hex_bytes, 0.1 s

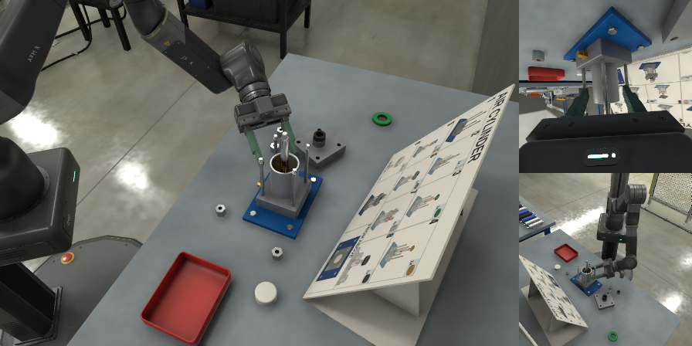R 12 559 532, 30 45 -84, 94 0 33, 63. Base. Camera 660, -3 76 65, 100 4 0

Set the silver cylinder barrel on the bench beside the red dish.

7C28078758008008006DC800800800
